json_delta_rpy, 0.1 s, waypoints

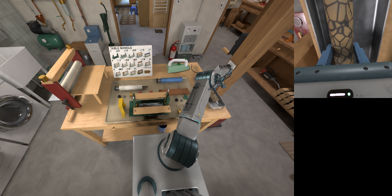R 557 -492 33, 0 0 -100, -2 100 0, 47. Base. Camera -3 144 741, 59 -4 -81, -7 -100 0

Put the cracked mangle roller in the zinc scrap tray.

{"arm": {"position": {"x": -0.3, "y": 0.3, "z": 0.4}, "rotation": {"roll": 0.0, "pitch": 0.1, "yaw": 0.0}, "grip": 0.34}, "base": {"forward": 0.5, "left": 0.1, "turn_left": 0.0}}
